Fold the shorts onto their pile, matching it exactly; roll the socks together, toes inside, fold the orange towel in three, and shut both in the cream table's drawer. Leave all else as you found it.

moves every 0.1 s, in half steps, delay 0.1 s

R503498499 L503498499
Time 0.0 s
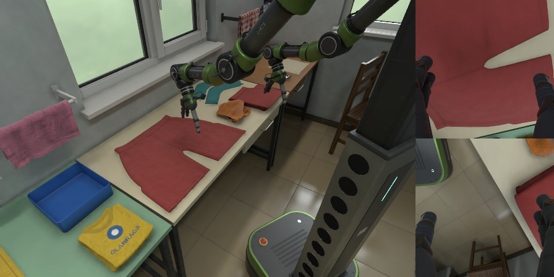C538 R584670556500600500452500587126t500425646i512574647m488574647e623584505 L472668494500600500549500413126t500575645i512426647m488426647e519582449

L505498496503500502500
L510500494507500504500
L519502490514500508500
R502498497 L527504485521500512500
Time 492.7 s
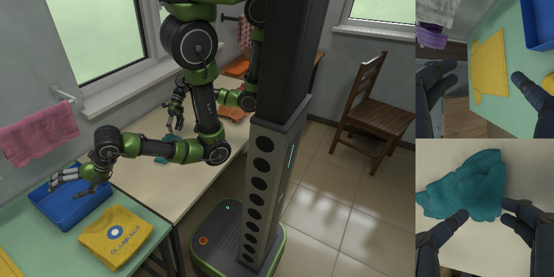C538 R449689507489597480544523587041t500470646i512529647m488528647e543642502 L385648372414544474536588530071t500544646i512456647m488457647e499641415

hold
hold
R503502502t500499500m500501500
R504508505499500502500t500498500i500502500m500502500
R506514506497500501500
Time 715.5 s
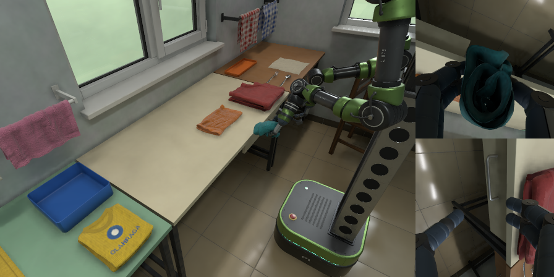C538 R612696557451581532433441545055t500463645i512535646m488535646e709613536 L569682492465590524468512406023t500520646i512480647m488480647e635612421

R501546498e500548500 L501546498e500548500
R500542500e502548501 L501542498e501548498
R500532500e503544499 L500532500e501546498
hold
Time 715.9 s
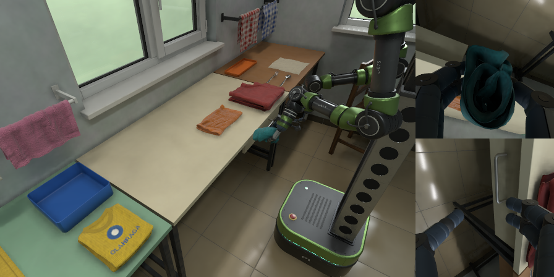C538 R613705557451581532433441545055t500463645i512535646m488535646e709622536 L569691492465590524468512406023t500520646i512480647m488480647e635621421

hold
hold
hold
hold
hold
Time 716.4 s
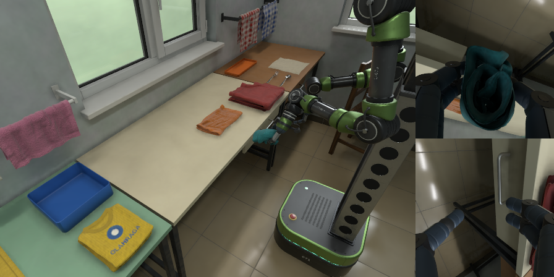C538 R612707557451581532433441545055t500463645i512535646m488535646e709625535 L569693492465590524468512406023t500520646i512480647m488480647e635625421

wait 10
R502502501
R500508500502500504500
R500514500507500508500t500501500
R497524501510500515500t500504500i500497500m500497500
R495530504514500520500t500503500 Lt500500499
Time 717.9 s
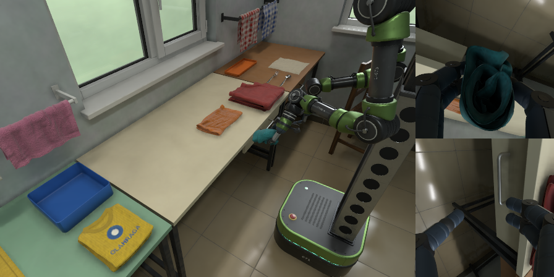C538 R612708558449580534434439544055t500463645i512535646m488535646e710625536 L569693492465590524468512406023t500520646i512480647m488480647e635625421

R492536507517500523500t500506499i500495499m500495499
R488540509517500526500t500502500i500497500m500497500
R484540512518500529500t500504500m500497500 Lt500500501
R481540512518500529500t500508499i500495500m500494500 Lt500500501
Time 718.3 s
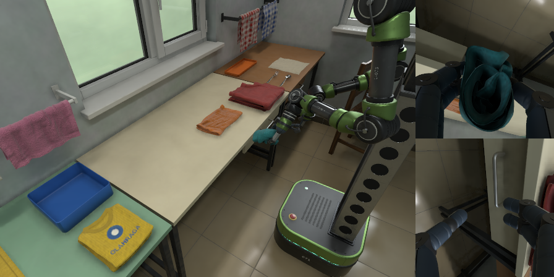C538 R611714559440568541443427538046t500468645i512531646m488531646e711625538 L569693492465590524468512406023t500520645i512480647m488480647e635625421

R479536513518500529500t500501500i500499500m500499500
R478536515519500527500t500505499i500495499m500496499
R473534519517500526500t500498501i500499501m500500501
R467532521517498526500i500501501m500501501
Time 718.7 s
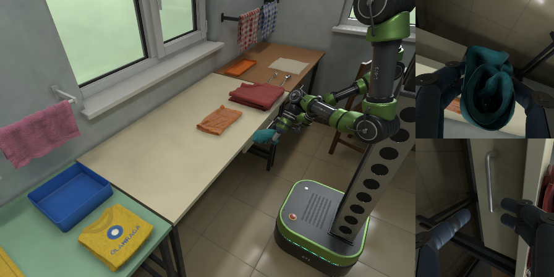C538 R606722562428549549459413527038t500473645i512528646m488528646e706626540 L569693492465590524468512406024t500521646i512480647m488480647e635625421

R464528523516500525500t500498501i500500501m500500501
R465526521515500522500t500501500m500499500
R471520518511500518500t500501500
R479514513507498511500i500499500 Lt500499499
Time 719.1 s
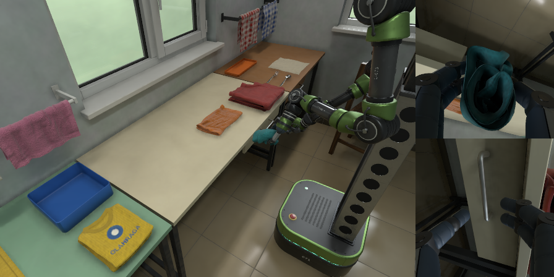C538 R599726567421532553473405518039t500472645i512528647m488528647e695629539 L569693492465590524468512406024t500521646i512480647m488480647e635625421

R486506508503500506500
R494502503502500504500t500499500 L503500499
R500500500 Lt500499500
hold
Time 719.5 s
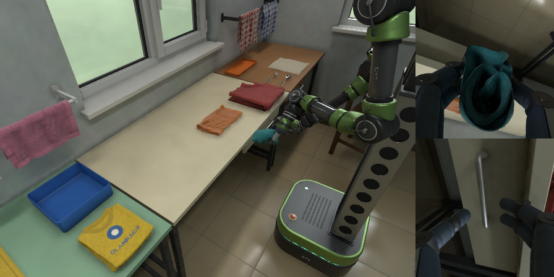C538 R597728568420528553477404516038t500472645i512527647m488528647e692629539 L569693492465590524468512406023t500520645i512480647m488480647e635625421

hold
R498500503
R493502505t500501500i500499500m500499500
R486504508
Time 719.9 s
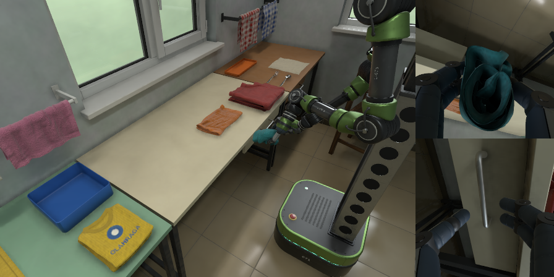C538 R596728568420527553477404515039t500472645i512527647m488527647e692629539 L569693492465590524468512406023t500520645i512480647m488480647e635625421

R482506511
R479508513t500504499i500496499m500496499
R476508514t500501500i500499500m500499500
R475508516t500503499i500497499m500497499
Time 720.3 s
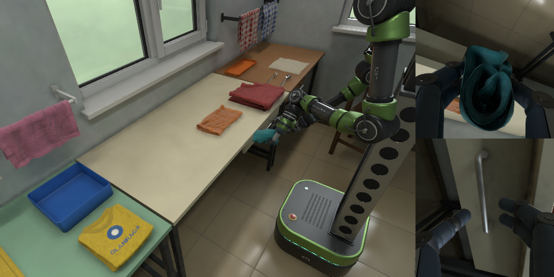C538 R592729571420527553477404515034t500474645i512525646m488525646e686630539 L569693492465590524468512406023t500520645i512480647m488480647e635625421

R475508516t500499500i500501500m500501500 Lt500501500
R477508517t500503500i500498500m500498500
R479508513t500499500i500501500m500501500
R482506511t500502500i500498500m500498500
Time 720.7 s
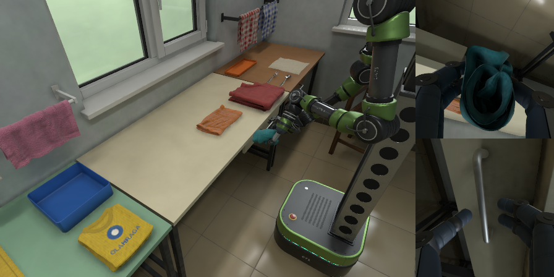C538 R588731574420527553477404515032t500475645i512524646m488524646e680630540 L569693492465590524468512406024t500521645i512480647m488480647e635625421

R489504507t500500501i500500501m500499500 Lt500499500
R494502503m500499500
hold
hold
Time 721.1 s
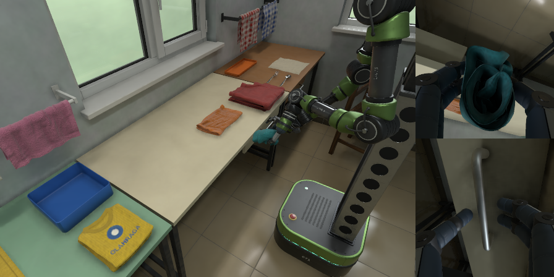C538 R586732575420527553477404515032t500475646i512524647m488524646e677630540 L569693492465590524468512406024t500521646i512480647m488480647e635625421

Ri500500499
hold
Rt500503499i500497499m500497500
Rt500505499i500496500m500498500 Lt500499500
Rt500502499i500497500m500498500
Rt500504499i500498500m500498500
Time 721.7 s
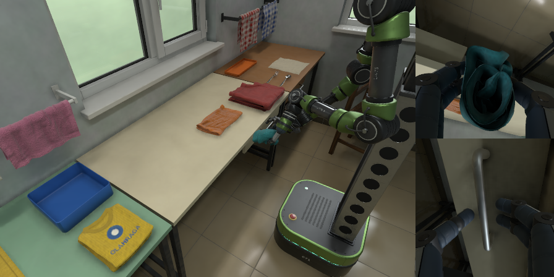C538 R586732574420527553477404515026t500478645i512522646m488522646e677630540 L569693492465590524468512406023t500520646i512480647m488480647e635625421

Rt500509497i500494498m500493498
Rt500500501i500499500m500500501
Rt500507498i500493498m500494498
Rt500498502i500500501m500500501
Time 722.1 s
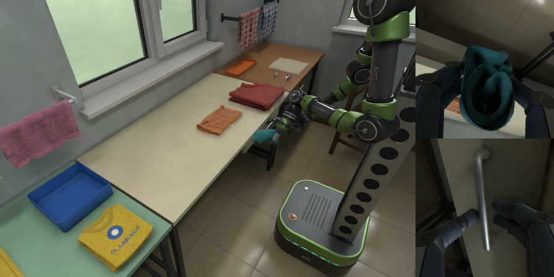C538 R586732574420527553477404515019t500483644i512518646m488519646e677630540 L569693492465590524468512406023t500520646i512480647m488480647e635625421

Rt500504499i500497500m500496499 Lm500501499
Rt500497501i500502501m500501501
Rt500503499i500498500m500498500
Rt500500501i500498501m500499501
Rt500503499i500497499m500497499
Rt500511496i500491497m500491497
Rt500503501i500496500m500496500
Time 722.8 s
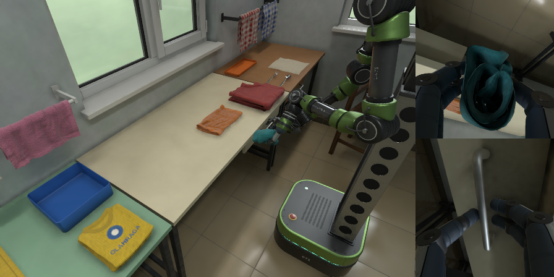C538 R586732574420527553477404515013t500485644i512515646m488515646e677630540 L569693492465590524468512406023t500520646i512480647m488481646e635625421

Rt500496502
R500498500t500498501i500503501m500503501 Lt500501500m500501500
Rt500508497i500495499m500495499
Rt500515493i500490496m500490496
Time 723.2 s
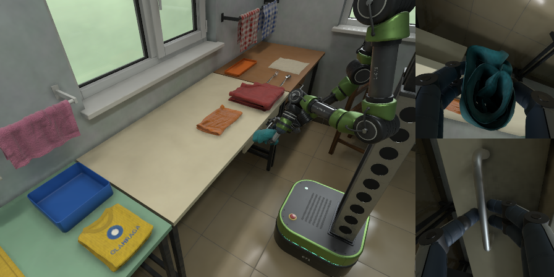C538 R586732575420527553477404515009t500486645i512511646m488512646e677630540 L569693492465591524468512406023t500520646i512480647m488481646e635625421

Rt500498501i500500501m500500501
Rt500499500i500502501m500503501 Lt500499499
Rt500503499i500501500m500501500
Rt500512495i500492497m500493497
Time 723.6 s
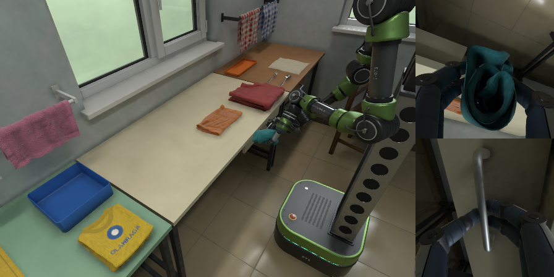C538 R586732575420527553477404515004t500488644i512509646m488509645e677630540 L569693492465591524468512406024t500521646i512480647m488481646e635625421

Rt500520490i500485493m500485493 Lt500499500
Rt500523487i500484492m500484492
Rm500486493
Rt500521488m500488495
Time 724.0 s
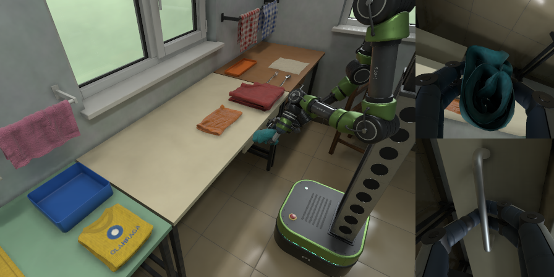C538 R586732575420527553477404515000t500492643i512504644m488504643e676630540 L569693492465591524468512406023t500520645i512480647m488481646e635625421

Ri500489495
hold
Rt500521488
R507496495i500489494
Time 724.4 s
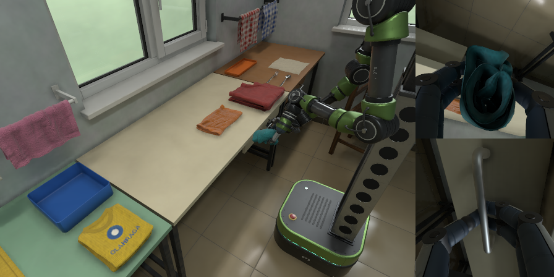C538 R585732575420527553477404515000t500493643i512502643m488502643e676630540 L569693492465591524468512406023t500520645i512480647m488481646e635625421

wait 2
R510496494 Lt500500501
R514496492
R519496488i500488494m500488494
R522496485 Lt500499500
R529496482 Lm500500501
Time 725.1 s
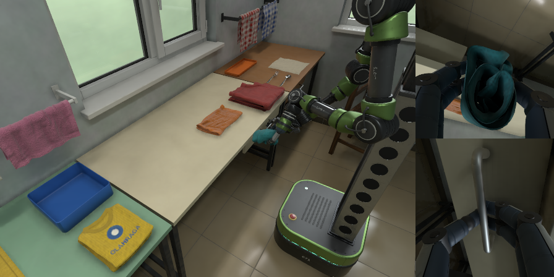C538 R586732575420527553478404515000t500493643i512502644m488502644e677630540 L568693492465591524468512406023t500521646i512480647m488481646e635625421

R533496479
R534498478
R533498479 Lt500499499
R530498480 Lm500501499
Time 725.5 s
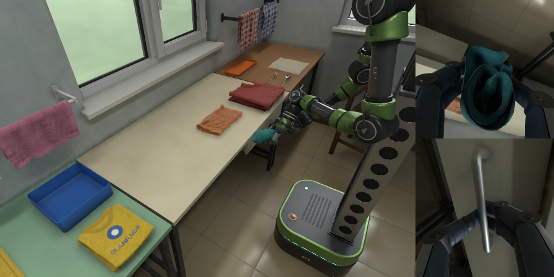C538 R589732573420527554478404515000t500493643i512502644m488502644e680630540 L569693492465591524468512406023t500520646i512480647m488480648e635625420

R532496481
R530496480
R530496480
R526498483
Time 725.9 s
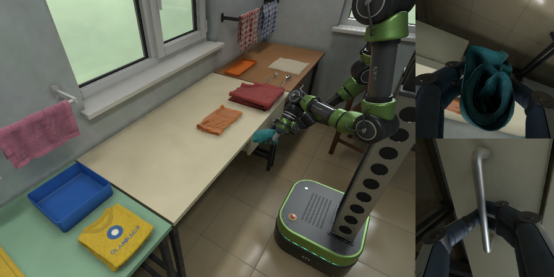C538 R593732570420527554478404515000t500493643i512502644m488502644e684630539 L569693492465591524468512406022t500520645i512480647m488481647e635625421

R522498485
R519496488
Lt500501500
hold
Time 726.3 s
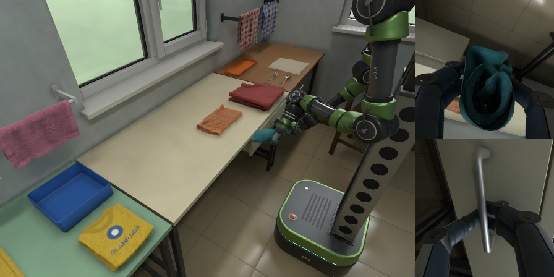C538 R594732569420527554478404515000t500493643i512502644m488502644e685630539 L569693492465591524468512406023t500520645i512480647m488481647e635625421

hold
hold
Lt500499500
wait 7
R516498488499500497500
R521498487498500496500
R529498482496500495500
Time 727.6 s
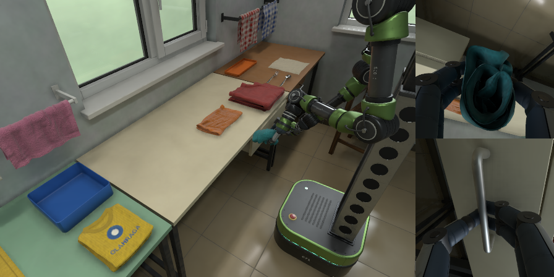C538 R594732569420528554477404515000t500493643i512502644m488502644e686630539 L569693492465591524468512406023t500521646i512480647m488481647e635625421

R535498476497500494500 Lt500499500
R541498473495500493500
R544498472495498493500t500522488i500486493m500487493
R544498472495498493500
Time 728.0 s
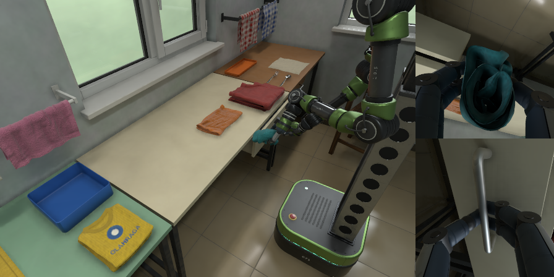C538 R599732566421533553473405518000t500494643i512502644m488502644e691629540 L569693492465591524468512406023t500520646i512480647m488481647e635625421

R544498472496500491500 Lm500500499
R545496470494500490500i500485491m500486492
R545496470494500490500
R545496470493500492500
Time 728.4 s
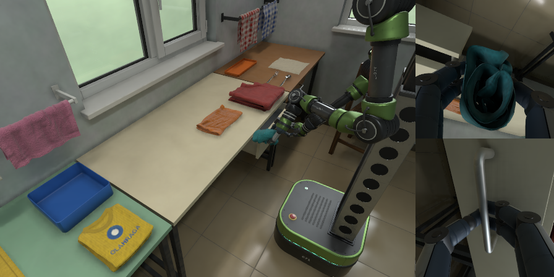C538 R605733562423539551468408521000t500495643i512502644m488502644e697628541 L569693492465591524468512406023t500520646i512480647m488480646e635625421

R544496472495500493500 Lm500501500
R544496472495500493500
R544496472494500490500
R544496472494498490500
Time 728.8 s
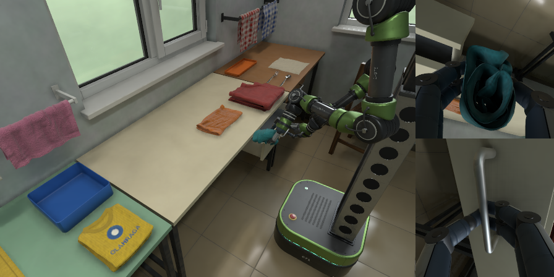C538 R610733558425543550464410524000t500495643i512502644m488502644e701627542 L569693492465591524468512406023t500520646i512480647m488480646e635625421

R544496472494498490500
R543496474493500492500i500484491m500485491 Lm500501500
R543496474493500492500 Lt500500499
R543496474493500492500
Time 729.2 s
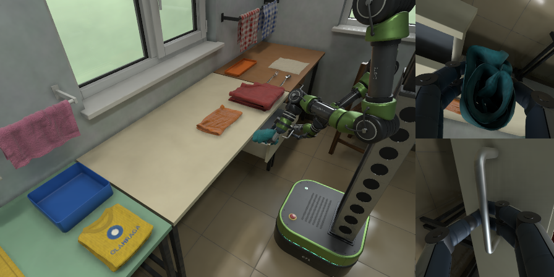C538 R616733555428549548459413528000t500495643i512502644m488502644e705626545 L569693492465591524468512406023t500520646i512480647m488481646e635625421

R543496474494500490500 Lm500501501
R540496475496500491500
R536494477495500493500
R533494479497500494500 Lt500500501
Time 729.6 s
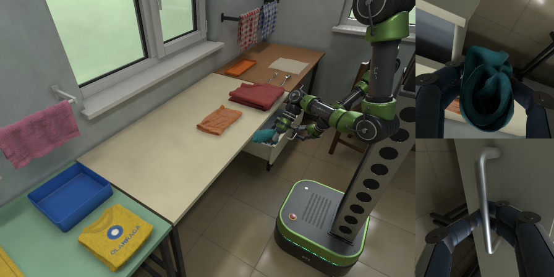C538 R622733551430555547455416530000t500496643i512502644m488502644e708625549 L569693492465591524468512406023t500520645i512480647m488481647e635625421

R526494483 Lm500500499
R519494488499500497500
hold
hold
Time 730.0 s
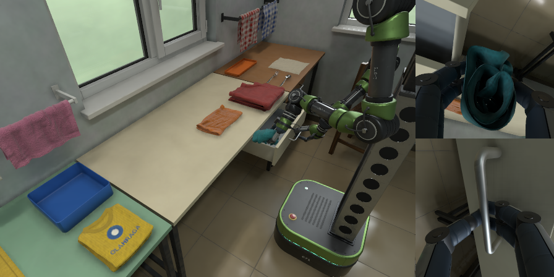C538 R624733549432557546452418532000t500496643i512502644m488502644e710625551 L569693492465591524468512406024t500521646i512480647m488481647e635625421

hold
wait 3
R517496491498500499500
R522496485496500495500 Lt500499500
R528496484495500493500 Lt500499499
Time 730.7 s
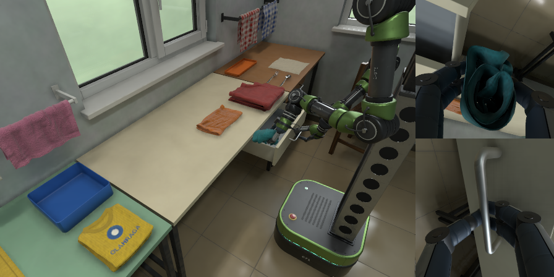C538 R625733549432558545452418532000t500496643i512502644m488502644e710624551 L569693492465591524468512406024t500521646i512480647m488480647e635625421

R528496484495500493500 Lm500501500
R526496483497500494500
R526496483497500494500
R521496487
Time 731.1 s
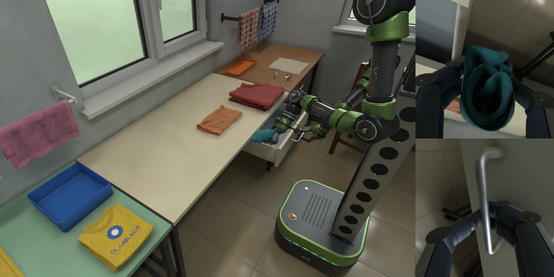C538 R628733546435562544449421534000t500497643i512502644m488502644e711624553 L569693492465591524468512406023t500520645i512480647m488481647e635625421

hold
Lt500499500
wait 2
R514496492499500497500 Lt500500501
R521496487498500496500
R525496484496500495500
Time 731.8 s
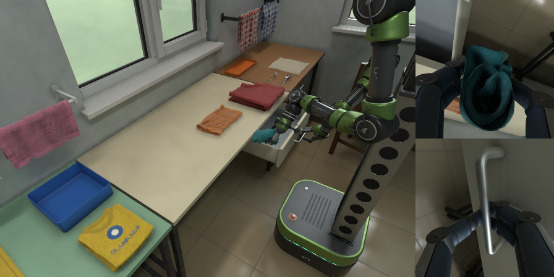C538 R630734545436563543447423535000t500497643i512503644m488503644e711624555 L569693492465591524468512406023t500520645i512480647m488481647e635625421

R528496484497500494500
R526494483497500494500
R525494484497500494500
R520496489 Lt500499499
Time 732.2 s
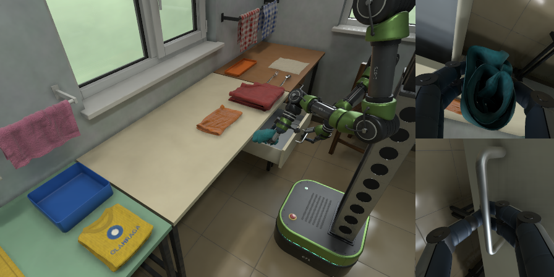C538 R633734543438567542445425537000t500497643i512503644m488503644e711623557 L569693492465591524468512406023t500521646i512480647m488481647e635625421

R514496492
hold
hold
Lm500501499
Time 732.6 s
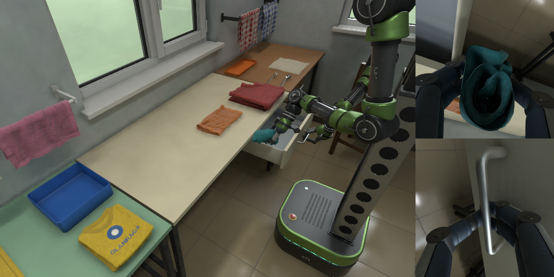C538 R634734542439568541443427538000t500497642i512503644m488503644e711623558 L569693492465591524468512406022t500520645i512480647m488481646e635625421

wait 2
R514494492498500499500 Lt500501500
R519494488
R522496485498500496500
R524496486
R524494486498500496500 Lt500499500m500500501
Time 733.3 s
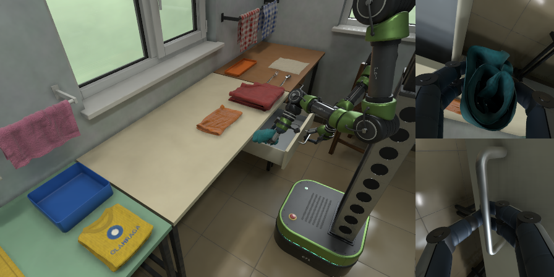C538 R636734541440569540442428539000t500497642i512503644m488503644e711622560 L569693492465591524468512406023t500521645i512480647m488481646e635625421

R522494485
R518496489499500497500
hold
hold
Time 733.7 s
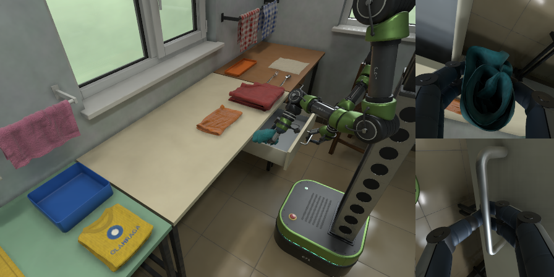C538 R639734539441571539441429539000t500497642i512503644m488503644e710622562 L569693492465591524468512406023t500521645i512480647m488480647e635625421

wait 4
Lt500499500
hold
hold
hold
R514494492
R518494489499500497500 Lm500500499
R521494487
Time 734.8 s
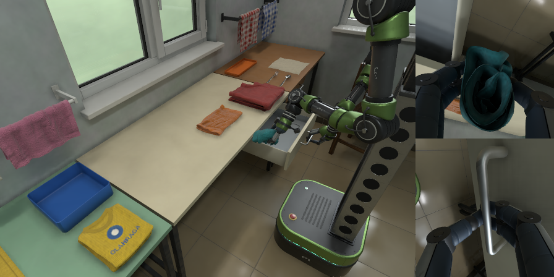C538 R639734539441571539441429539000t500498642i512503644m488503644e710622563 L569693492465591524468512406023t500520646i512480647m488480647e635625421

R521494487498500496500
R522494485 Lm500501500
R521494487498500496500 Lm500501500
R518494489
